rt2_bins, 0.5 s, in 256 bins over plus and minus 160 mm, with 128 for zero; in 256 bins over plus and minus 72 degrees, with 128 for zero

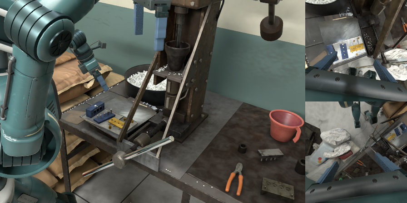R 358 -213 596, 0 0 -100, 0 100 0, 110. L 364 251 257, 42 -9 -90, 1 -99 11, 110. Base. Camera 87 -818 800, 38 78 -49, 91 -41 6

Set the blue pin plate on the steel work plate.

0 128 128 128 128 128 128 0 125 129 46 136 140 176 0 128 128 128
